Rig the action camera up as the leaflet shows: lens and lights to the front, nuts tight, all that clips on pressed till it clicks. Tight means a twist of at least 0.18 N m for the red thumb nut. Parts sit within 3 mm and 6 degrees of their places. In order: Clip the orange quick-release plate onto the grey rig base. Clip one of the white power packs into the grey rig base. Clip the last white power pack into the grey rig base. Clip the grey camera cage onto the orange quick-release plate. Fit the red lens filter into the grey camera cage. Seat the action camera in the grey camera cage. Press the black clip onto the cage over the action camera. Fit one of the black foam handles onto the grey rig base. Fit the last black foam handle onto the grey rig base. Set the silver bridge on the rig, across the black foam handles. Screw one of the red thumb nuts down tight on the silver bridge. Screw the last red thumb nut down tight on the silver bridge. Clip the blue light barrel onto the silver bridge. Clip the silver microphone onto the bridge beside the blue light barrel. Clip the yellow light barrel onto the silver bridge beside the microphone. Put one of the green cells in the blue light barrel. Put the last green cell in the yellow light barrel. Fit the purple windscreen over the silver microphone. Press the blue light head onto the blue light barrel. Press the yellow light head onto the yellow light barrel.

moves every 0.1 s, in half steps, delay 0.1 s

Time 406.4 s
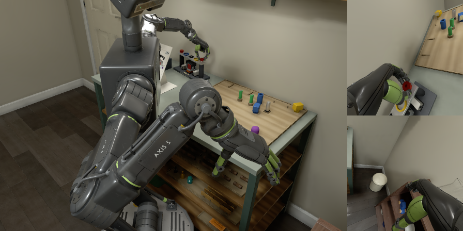C533 R535612360499600500600501499096t515488623i521606624m504606625r487607622l472604602e459614343 L540664660500600499400500492019t515469624i524435625m505435625r490457556l478458551e465598610

hold
L502502499502500499500
L504504500504500500500t500487496i498508498m501506498
Lt500496499i499503499m500502499
Lt500501500i500499500m500499500
Lt500502500i500496500m499496500
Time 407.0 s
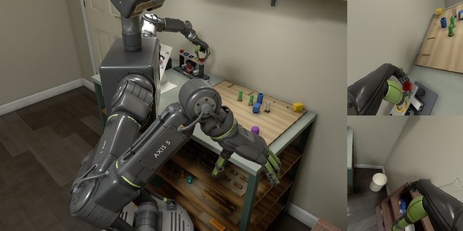C533 R535612360499600500600501499096t515488623i521606624m504606625r487607622l472604602e459614343 L540665660500600501400500492020t515471624i524435625m506435625r490457556l478458551e465598610

hold
Li500498500m500498500
L498498501i500501500
L486498518
L476498529500498500500
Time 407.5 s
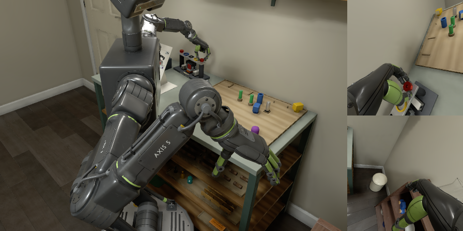C533 R535612360499600500600501499096t515488623i521606624m504606625r487607622l472604602e459614343 L540665661500600500400500492025t515473624i524432625m505432625r490457556l478458551e465598610

L486500492500492500500t500501500r500501501l500501501
L498500444501484502500
L516498438500482500500i499507499
L539498468500480500500t500501500r500500501
L535498518500478500500i500501500m500505499
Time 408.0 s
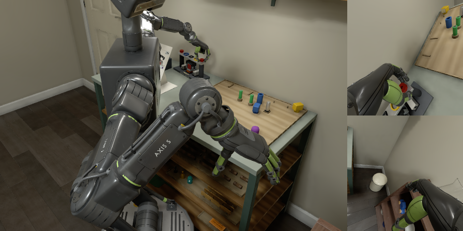C533 R535612360499600500600501499096t515488623i521606624m504606625r487607622l472604602e459614343 L542665655500600501402500478026t515473624i524434625m505431625r490458557l478459552e461593609

L505500565500478500500t500501500i500498500m500501500r500500502l501501502
L471498567500476500500t500501500m501500500l501502503
L449498532502476499500m501499500r500500502
L467500478500478500500t495494499r500500502l500500502
L506500435500478500500t499499500l501500502
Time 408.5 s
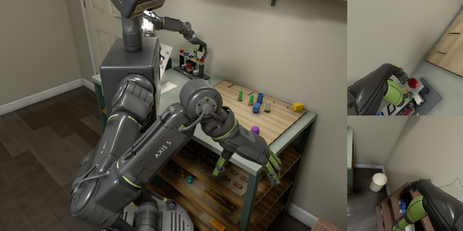C533 R535612360499600500600501499096t515488623i521606624m504606625r487607622l472604602e459615343 L537665664500600500409500459028t516476624i524432625m506432625r490458559l478461554e462594609

L541498430500478500500i500501500r500500502
L554498469500480500500i500506499r500500502l500500502
L533498519500480500500i500502500m500505499r500500502l500500502
L487498562500478500500m500501500r500500502
L451500557500476500500i500500501r500500502l501500502
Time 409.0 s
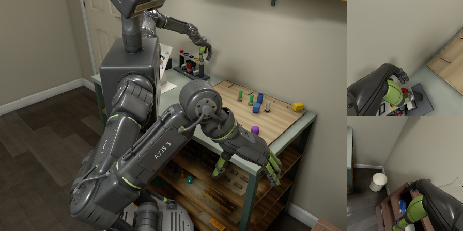C533 R535612359499600500600501499096t515488623i521606624m504606625r487607622l472604602e459615343 L545665659500600500419500441029t517476624i524432625m506431625r490458563l478461557e464589609

L439498519503476501500
L471498473502478499500t493493499r500501501l500500501
L524500440500480500500t499498500r500501501
L560500446500480500500i500501499
L561500485500478500500i500507498r500501501
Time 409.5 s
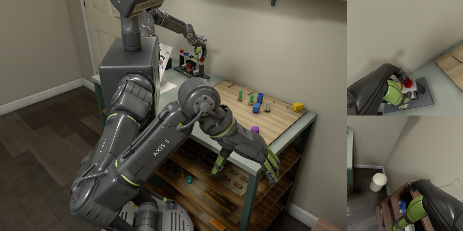C533 R535612360499600500600501499096t515488623i521606624m504606625r487607622l472604602e459614343 L539665658500600501434501425032t514475624i524427626m506428626r490459565l479461559e462582607

L529498527500476500500i500502499
L469498552500478500500
L433500540499482498500l500500501
L434498504500486500500
L474498469t492494499
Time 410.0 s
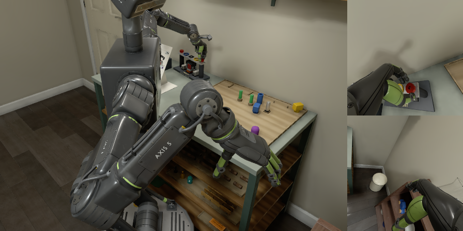C533 R535612359499600500600501499096t515488623i521606624m504606625r487607622l472604602e459614343 L537665663500600500450501413031t518478625i524432625m506431625r490460566l478461559e465585608

L536500449t498498499
L570500461500500500500i500501500
L565502495t501500500i500507499
L524500527t501501500i500502500
L465496546
